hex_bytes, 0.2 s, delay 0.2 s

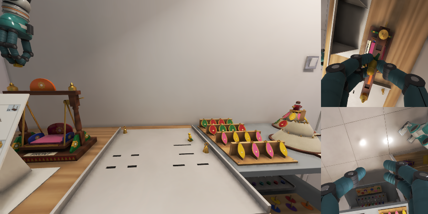R 466 -40 -207, 0 100 2, -100 0 9, 29, tips 0 -24 145, 12 23 146, -12 23 147. L -526 -90 424, -8 99 -10, -28 7 96, 2, tips 0 11 145, 12 -10 147, -12 -7 146. Base. Head 46 11. Camera 287, 0 20 98, 100 0 0

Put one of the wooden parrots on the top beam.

800800800800800800C388008008008008008008008008007EC80A8E3819818727FFF800800800800800800800800800800800800800800
